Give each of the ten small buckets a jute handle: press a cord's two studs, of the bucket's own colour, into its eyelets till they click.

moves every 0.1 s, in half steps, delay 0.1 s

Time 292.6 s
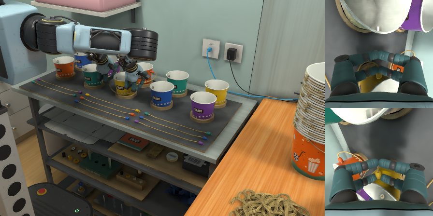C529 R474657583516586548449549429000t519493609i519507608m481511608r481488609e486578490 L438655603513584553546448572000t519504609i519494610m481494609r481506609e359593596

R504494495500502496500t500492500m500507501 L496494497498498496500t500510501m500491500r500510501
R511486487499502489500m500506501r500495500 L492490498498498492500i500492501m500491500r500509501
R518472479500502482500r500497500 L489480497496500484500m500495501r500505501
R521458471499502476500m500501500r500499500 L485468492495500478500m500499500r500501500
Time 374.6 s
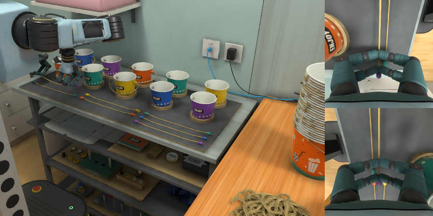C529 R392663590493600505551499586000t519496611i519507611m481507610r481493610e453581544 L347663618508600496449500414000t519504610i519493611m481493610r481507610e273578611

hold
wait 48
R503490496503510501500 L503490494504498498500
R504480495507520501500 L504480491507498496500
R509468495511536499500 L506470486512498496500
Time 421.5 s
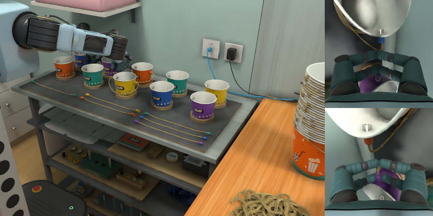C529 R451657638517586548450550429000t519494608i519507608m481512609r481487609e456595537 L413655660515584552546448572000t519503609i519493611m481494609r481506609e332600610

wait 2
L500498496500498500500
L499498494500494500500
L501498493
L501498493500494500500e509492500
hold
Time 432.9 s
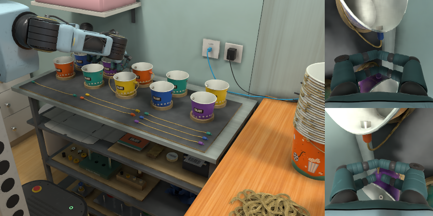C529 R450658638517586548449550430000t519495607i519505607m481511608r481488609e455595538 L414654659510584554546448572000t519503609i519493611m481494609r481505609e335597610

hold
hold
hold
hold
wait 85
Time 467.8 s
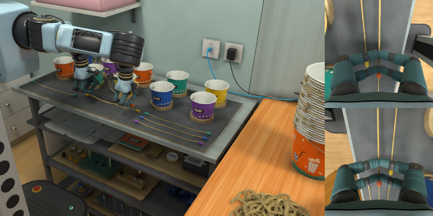C529 R462663544492600505551500586000t519496610i519507611m481507610r481493610e475575473 L417663571508600496450500414000t519504610i519493611m481493610r481507610e345590606

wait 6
R493488504502510499500 L493490504504500498500
R487478509506522499500 L486480507507500496500
R478466518510538497500 L475468513512500493500
R469460528514548497500 L466462518514500493500
R461458534515558499500 L457460525516498492500
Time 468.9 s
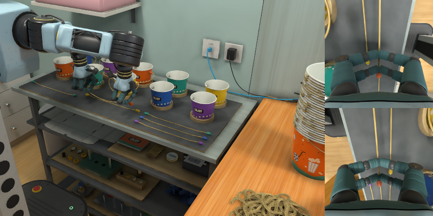C529 R460659546494599509561497579000t519496610i519507611m481507610r481493610e475575471 L415660572510600500450505414000t519504610i519493611m481493610r481507610e343588609

R454460540514566501500 L447462533516498492500
R438460553514576504500 L431464545517498493500
R420462567514584506500e517498570 L414464559517498493500e416472542
R401462582515594508500 L393466575518498495500
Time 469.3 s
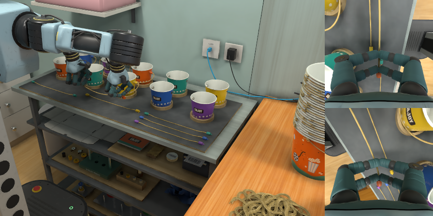C529 R455654552498599516582492557000t519496610i519507611m481507610r481493610e475575473 L408654577514599507451514414000t519504610i519493611m481493610r481507610e337584613

R389462593516602509500 L377468588516498496500
R379466600517610516500 L365470596516496496500
R372470604519612519500 L361472601516496496500
R373476601520614521500e474522670 L364478602516496496500
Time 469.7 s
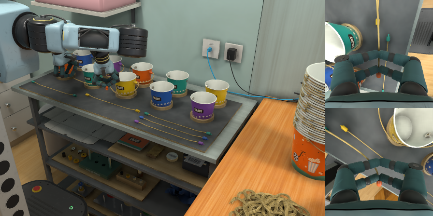C529 R437648568505597524600495499000t519496610i519507611m481507610r481493610e478576498 L388648592518597518453524415000t519504610i519493611m481493610r481507610e311577621

R377480597523612522500 L372484600516496496500
R384486593526612523500 L381492595516496496500
R388492589526610523500 L389496593516496496500
R392500587527610524500 L393502593515496499500
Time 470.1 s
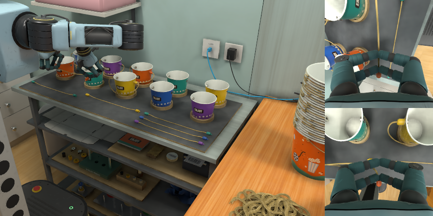C529 R418645584511595530581509442000t519496610i519507611m481507610r481493610e470581524 L368646608521594526455533417000t519504610i519493611m481493610r481507610e284574617

R393504588529612525500 L397504595515496499500
R396508589532612526500 L404506596514496497500
R400510589533608528500 L411508597516496496500
R412514583532600526500 L428508590516496496500
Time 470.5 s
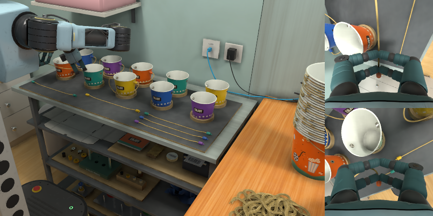C529 R403645597518592535540525412000t519496610i519507611m481507610r481493610e458588538 L354647621522592532457539418000t519504610i519493611m481493610r481507610e269574610

R429516576531590524500 L446510583516496496500
R457520568530576518500 L476510574514496497500
R481524562528564515500 L501514565514498497500
R504532559524552510500 L529516564516498496500
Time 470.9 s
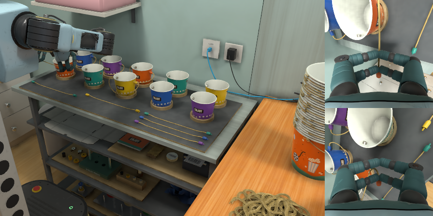C529 R390648611526588539484543411000t519496610i519507611m481507610r481493610e439597549 L344648637523588541460547421000t519504610i519493611m481493610r481507610e261575603

R518538560520544508500 L547520563518500495500e551506541
R525538557516532505500 L551520559515500494500e556504543
R526534554513522502500 L548518547512500496500
R524524546 L536514533
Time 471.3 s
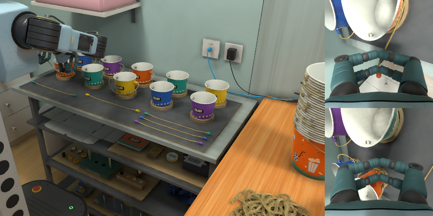C529 R392653621532586541462551422000t519496610i519507611m481507610r481493610e433600550 L351652647525584548462554425000t519504610i519493611m481493610r481507610e269575609

R523516540 L527510522
R520508530 L518506513
R517504523 L513504507
L510502502
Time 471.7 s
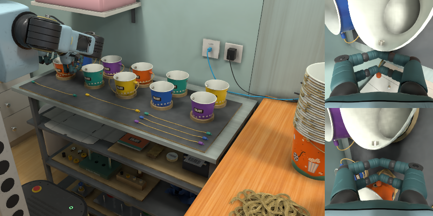C529 R395656627533585541460552425000t519496610i519507611m481507610r481493610e431600551 L355654652525583549462556426000t519504610i519493611m481493610r481507610e273576612

L508500498
hold
L504498495
hold
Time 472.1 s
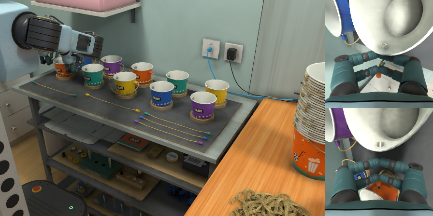C529 R396656628533585542460553425000t519496610i519507611m481507610r481493610e431599551 L356654652526583550462556426000t519504610i519493611m481493610r481507610e274576612

hold
hold
hold
hold
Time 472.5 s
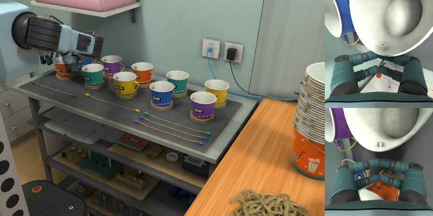C529 R396656628533585542460553425000t519496610i519507611m481507610r481493610e431599551 L356654652526583550462556426000t519504610i519493611m481493610r481507610e274576612

hold
hold
hold
hold
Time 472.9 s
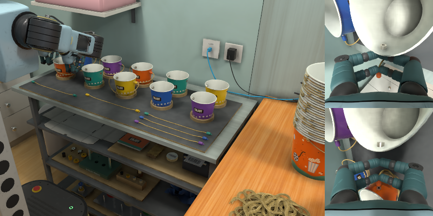C529 R396656628533585542460553425000t519496610i519507611m481507610r481493610e431599551 L356654652526583550462556426000t519504610i519493611m481493610r481507610e274576612

R503498496 L503498496
hold
hold
hold
hold
